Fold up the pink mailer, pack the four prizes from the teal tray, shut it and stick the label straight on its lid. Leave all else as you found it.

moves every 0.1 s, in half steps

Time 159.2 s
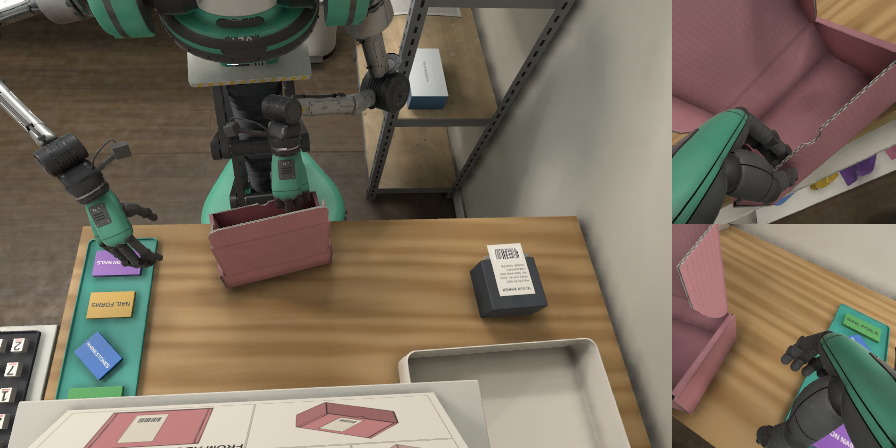C564 R414705338534593513522506403075t515502624i521592625m504592625r487592621l473594608e332646414 L478715363500600504488496599000t516461624i521447626m505448624r488451622l473450609e538699436

R460520515488512539500 L467500440500508500500
R460522515488512539500 L479500437500510500500m500503499r500502499
R460522513488514539500 L493498435501510502500e491490453
R461520512489512537500 L503498437499510503500
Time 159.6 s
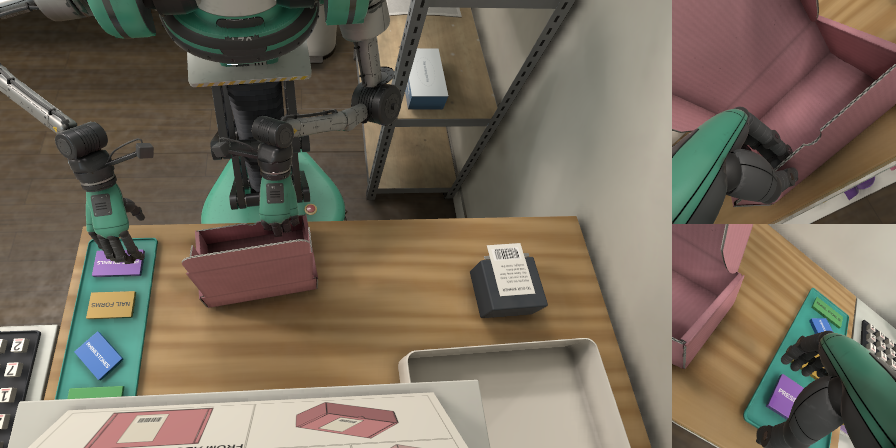C564 R405710340507600502511501401075t515502624i521592625m504592625r487592621l473594608e332643414 L474714350500600505495495600000t516461624i522447626m504449624r487451621l473450609e532699425

R477512507493508521500 L503500461
L500500487t501486495i499509497m500502499
Lt500495499i500503499m500501500r500501500
Lt500501500i500499500m500499500r500499500l500499500
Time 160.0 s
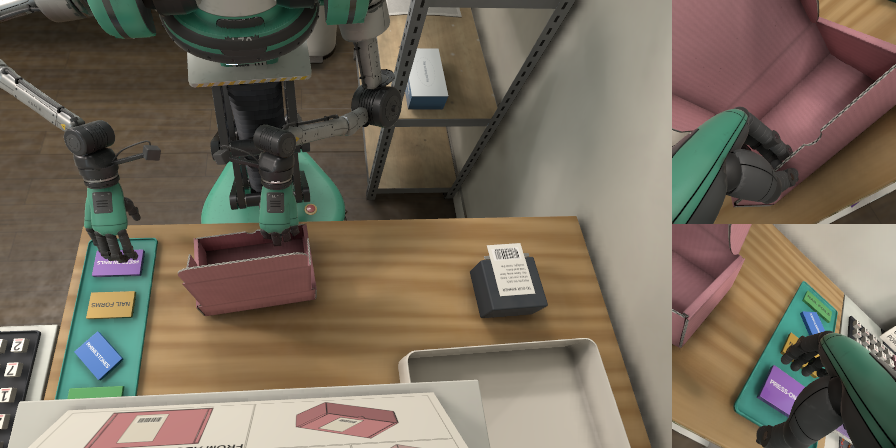C564 R403711341501600500509500400075t515502624i521592625m504592625r487592621l473594608e332644415 L474714346499600504497496600000t516462624i522447626m504448625r487451622l473450609e532698422

Lt500501500i500499500m500498500r500498500l500498500
Lt500501500i500498500m500498500r500497500l500497500
Lt500502500i500498500m500497500r500497500l500497500
Lt500506500i500492500m500493500r500493500l500495500
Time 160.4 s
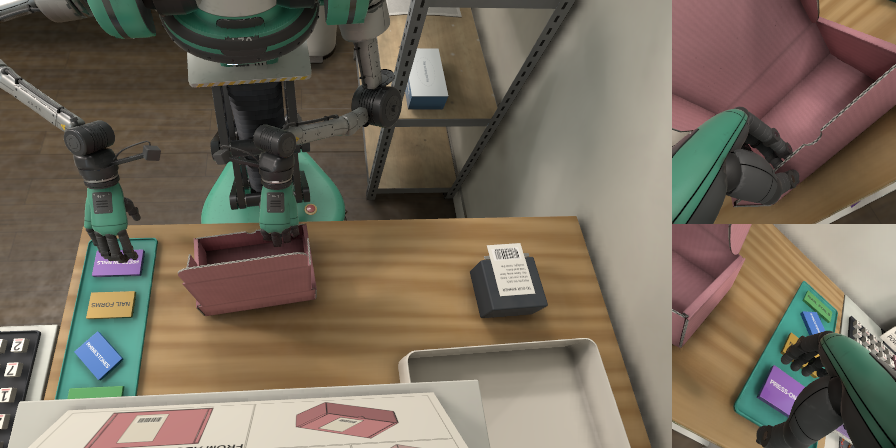C564 R403711341501600500509500400075t515502624i521592625m504592625r487592621l473594608e332644415 L474715346499600504497496600004t516464624i522444626m504446625r487448622l473447609e532698422

Lt500511499i500488499m500488500r500483501l500483500
Lt499509500m500489501r500486500l500485500
Lt499505500i499494500
Li499498500l500496500
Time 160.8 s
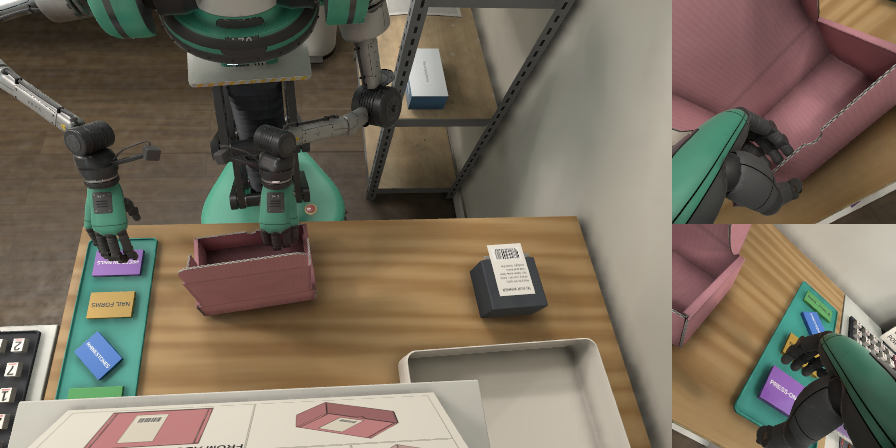C564 R403711341501600500509500400075t515502624i521592625m504592625r487592621l473594608e332644415 L474715346499600504497496600025t515474624i521433626m504434625r487433622l473432609e532698422

hold
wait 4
L500494500
L500468500502502499500
L504442500504508500500
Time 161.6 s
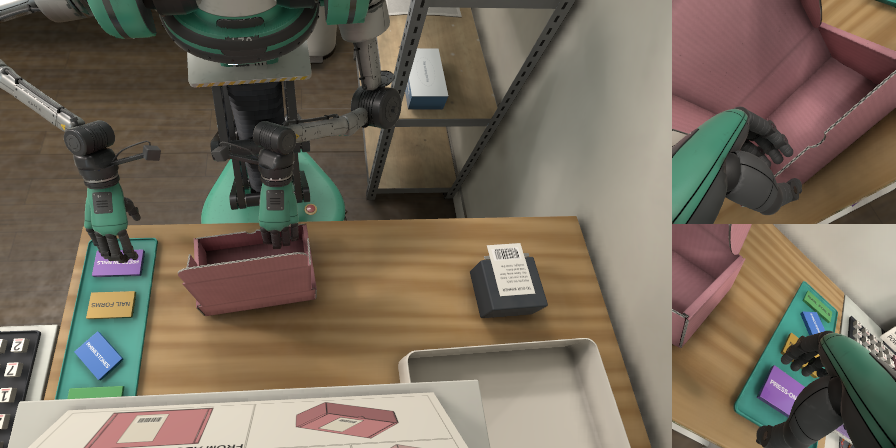C564 R403711341501600500509500400075t515502624i521592625m504592625r487592621l473594608e332644415 L474710346500600505498495600025t515474624i521433625m504434625r487433622l472431609e532697421

L527438500504518500500
L555450503504530500500
L583470507503540501500
L604488508502548499500
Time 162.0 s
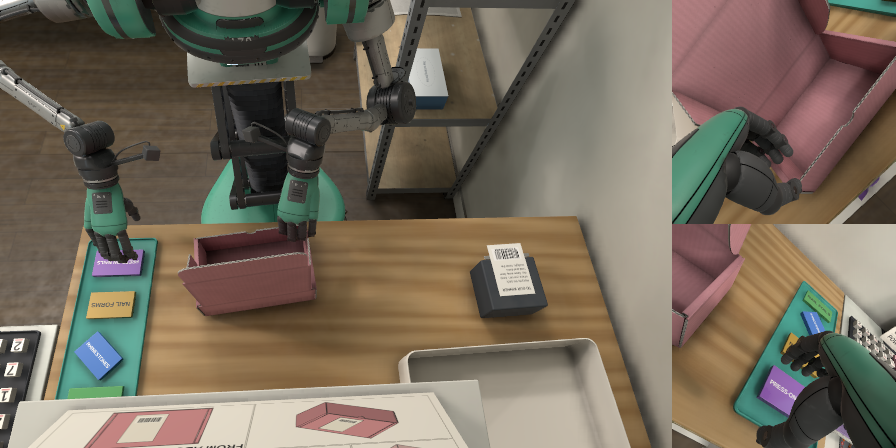C564 R403711341501600500509500400075t515502624i521592625m504592625r487592621l473594608e332644415 L488701347501600507523493597025t515474624i521433625m504434625r487433622l472431609e540694420

L611496509500552500500
L610496507499554503500
L603496497497554504500
L594494488495554507500
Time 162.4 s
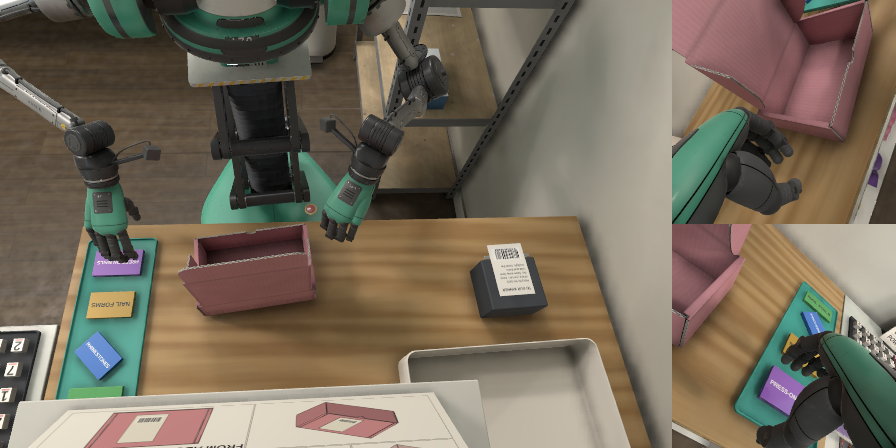C564 R403711341501600500509500400075t515502624i521592625m504592625r487592621l473594608e332644415 L511701347502600505559495581025t515474624i521433625m504434625r487433622l472431609e558686431

L586494476490554511500
L580494468488554512500
L577494465488552512500
L569494469488550512500
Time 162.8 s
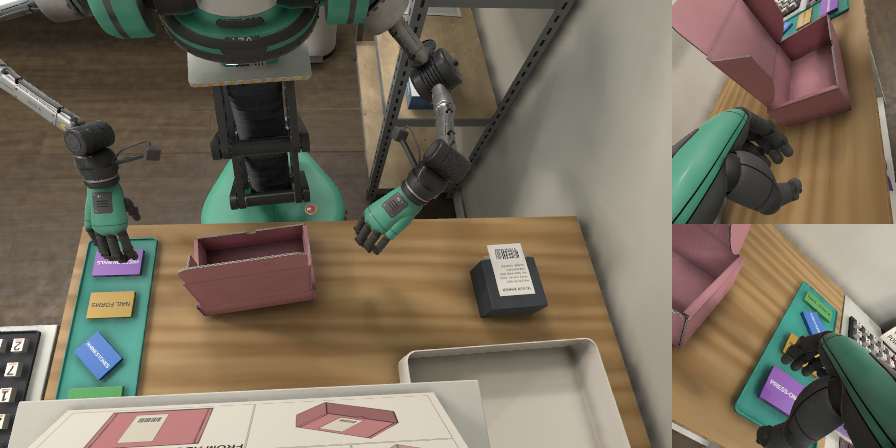C564 R403711341501600500509500400075t515502624i521592625m504592625r487592621l473594608e332644415 L528699340493600497585507552025t515474624i521433625m504434625r487433622l472431609e564680430

L542496482491532509500
hold
hold
L498500501
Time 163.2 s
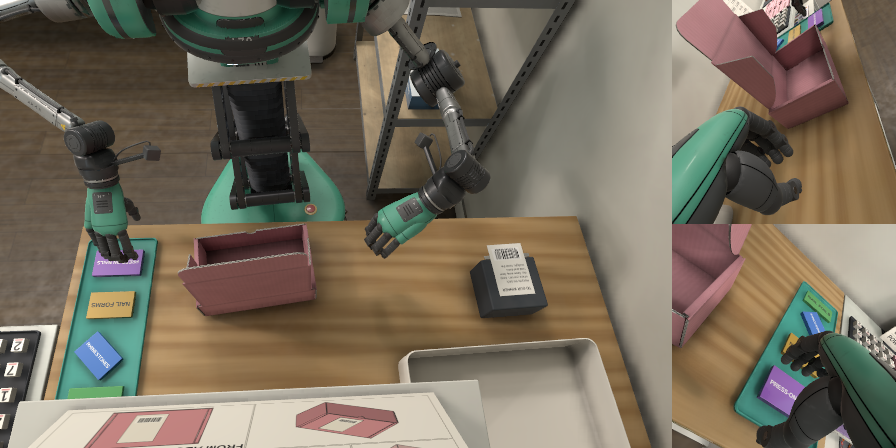C564 R403711341501600500509500400075t515502624i521592625m504592625r487592621l473594608e332644415 L531699338490599495590511543025t515474624i521433625m504434625r487433622l472431609e564679427

hold
hold
R498498501
hold
hold
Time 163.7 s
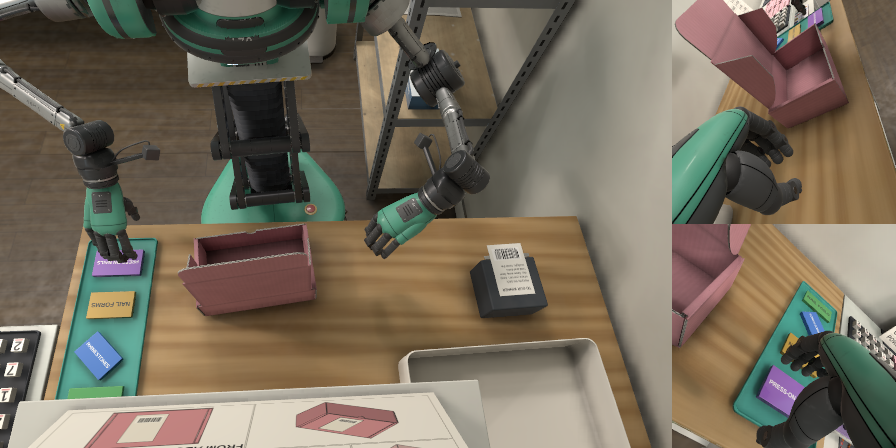C564 R402710341501600500509500400075t515502624i521592625m504592625r487592621l473594608e332643415 L531699338490599495590511543025t515474624i521433625m504434625r487433622l472431609e564679427

hold
B501499500
B506495496
B514487489
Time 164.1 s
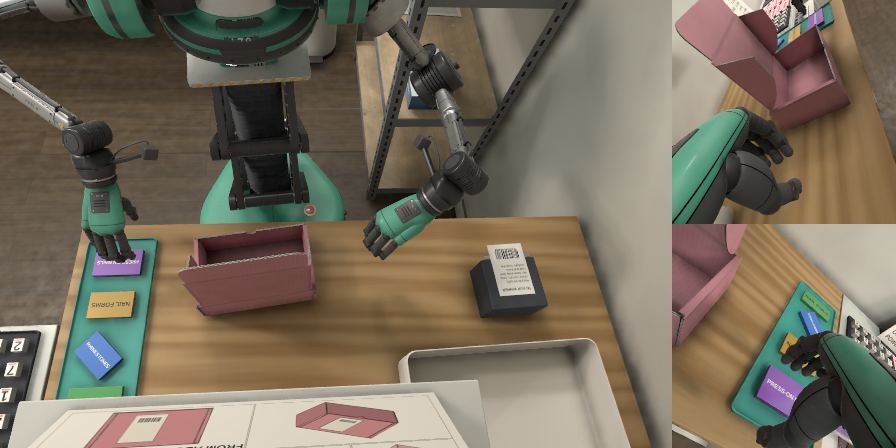C564 R401710340500600499508499400075t515502624i521592625m504592625r487592621l473594608e331643414 L530699336490599495590511543025t515474624i521433625m504434625r487433622l472431609e563679425

B521481484
B523480484
B517486488
hold
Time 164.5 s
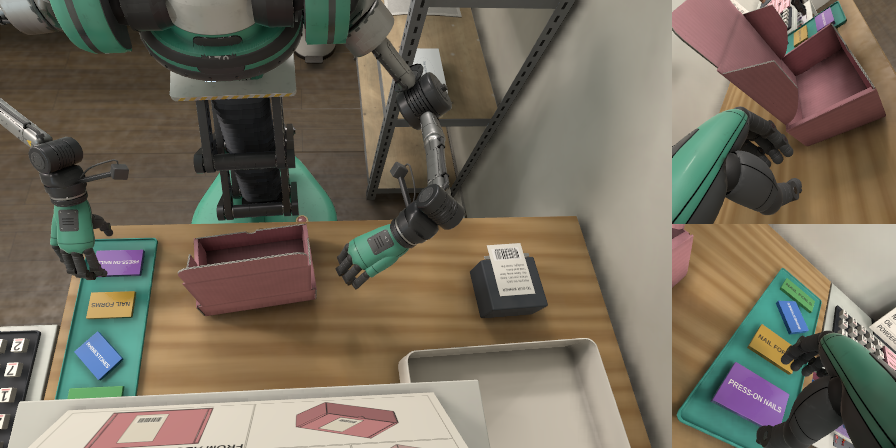C564 R389712331501600501504501400075t515502624i521592625m504592625r487592621l473594608e323643410 L517700322491600497592510539025t515474624i521433625m504434625r487433622l472431609e556679411

hold
hold
hold
hold
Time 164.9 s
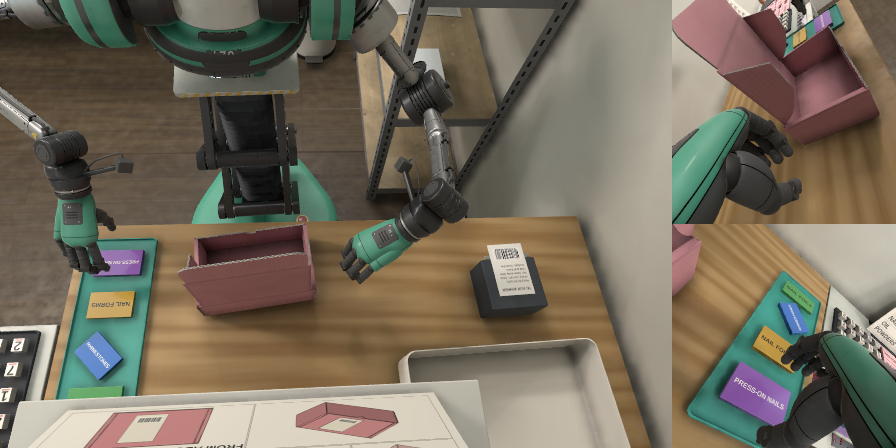C564 R391710334500600500505500400075t515502624i521592625m504592625r487592621l473594608e323643410 L520699325490599496591511539025t515474624i521433625m504434625r487433622l472431609e556679411

hold
hold
hold
hold
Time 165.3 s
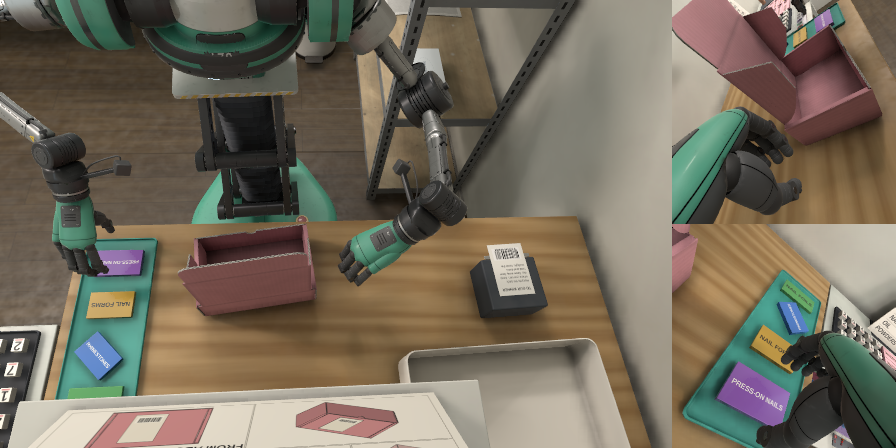C564 R390710333501600500504500400075t515502624i521592625m504592625r487592621l473594608e323643410 L519699324490599496592511539025t515474624i521433625m504434625r487433622l472431609e556679411

hold
R502534490i500499500
R506562484498500501500
R506560490
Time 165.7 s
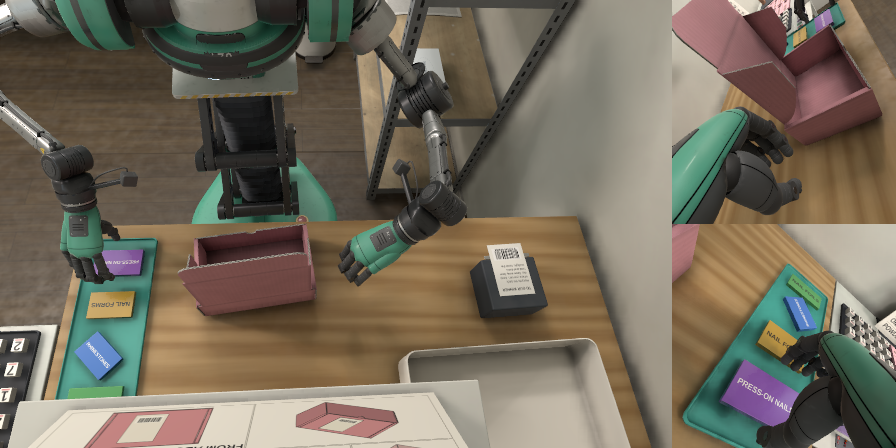C564 R391719331500600499505499400075t515502624i521591625m504592625r487592621l473594608e325653411 L519699324490599496591511539025t515474624i521433625m504434625r487433622l472431609e556679411

R504544498
R503534501
R500526500
R500514500
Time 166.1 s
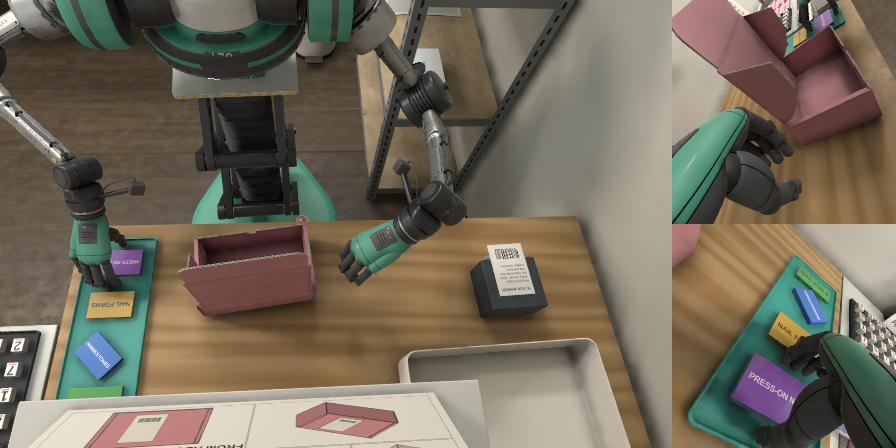C564 R391725331500600499505499400075t515501624i521591625m504592625r487592621l473594608e328660412 L519699324490599496591511539025t515474624i521433625m504434625r487433622l472431609e556679411

hold
Rt500501500
Rt500504500i500495500m500497500r500497500l500498501
Rt500510500i500490500m500491500r500491500l500492502
Rt500514500i500486500m500488500r500487500l500489502
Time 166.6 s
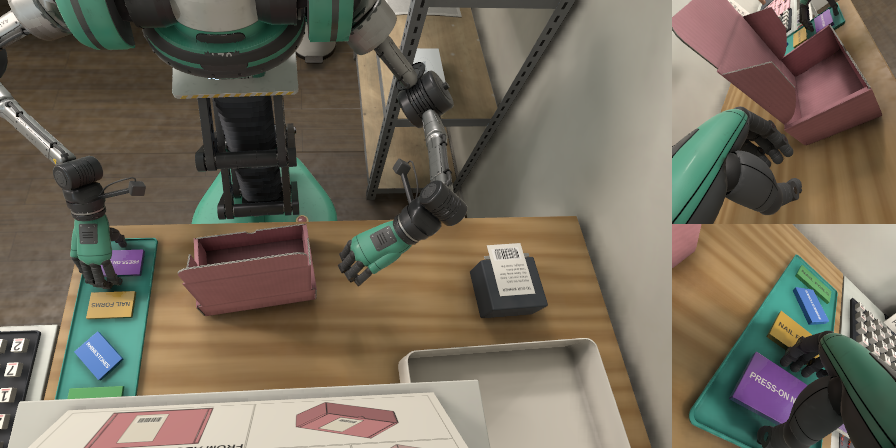C564 R392726331500600499505499400070t514502624i521586625m504589625r487589621l473591609e328660412 L519699324490599496591511539025t515474624i521433625m504434625r487433622l472431609e556679411

Ri500494500m500488500r500488500l500489501
Rt501513500i500495500m500495500r500495500l499497500
Rt501501500i500497500m500496500r500496500l499498499
Rt501505500i500497500m499500500r500499500l500495499
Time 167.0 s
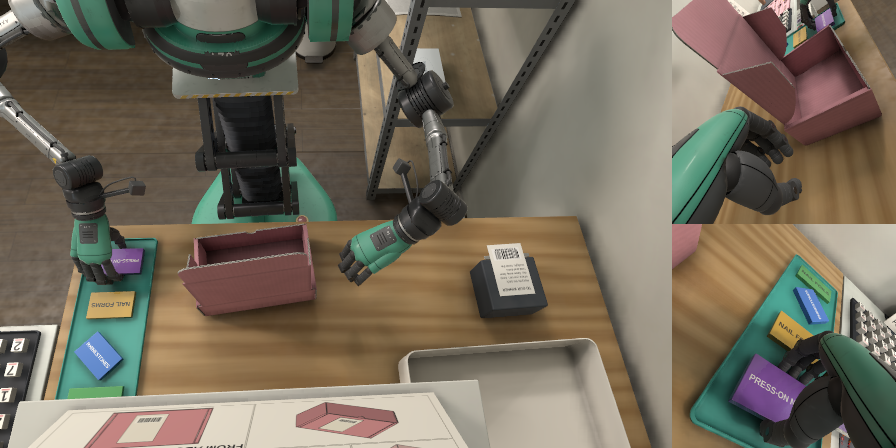C564 R392725331500600499505499400055t515508624i521578625m504579625r487579622l472581609e328660412 L519699324490599496591511539025t515474624i521433625m504434625r487433622l472431609e556679411

Rt501510500i500496500m500499500
Rt500516500i500495500m500499500r500499500l500497500
hold
Rt500516499i500493499m500496499l500498500
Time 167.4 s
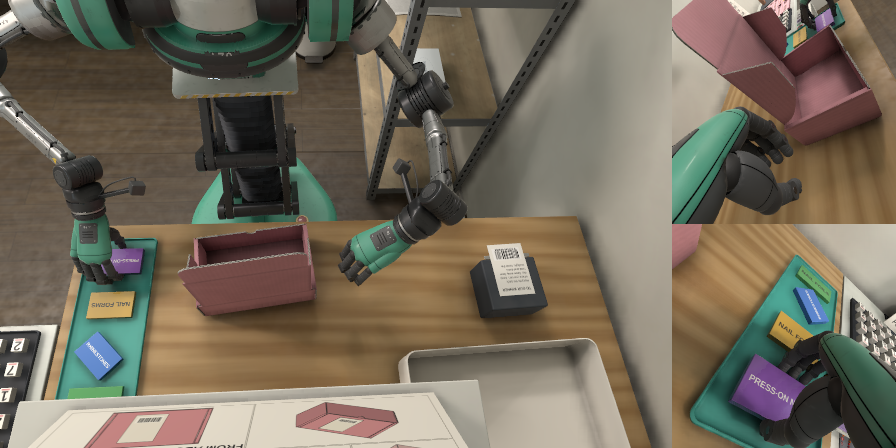C564 R392725331500600499505499400053t514509625i521577625m504578625r487579622l473575609e328660412 L519699324490599496591511539025t515474624i521433625m504434625r487433622l472431609e556679411

hold
Rr501498500
hold
R497494499
R500480500
R507452501
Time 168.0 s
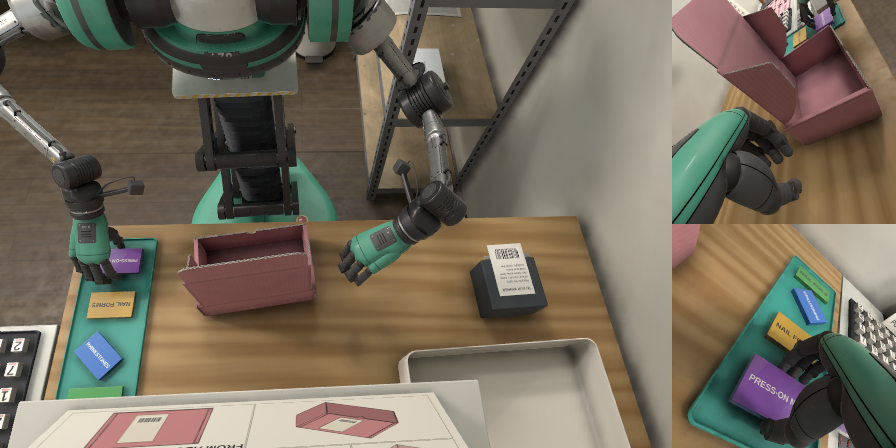C564 R391724331500600499504499400053t514510624i521577625m504578625r488579622l473575609e327659412 L519699324490599496591511539025t515474624i521433625m504434625r487433622l472431609e556679411

R519428502503502501500
R548426503509508500500
R580436506515512499500
R599446508515510499500
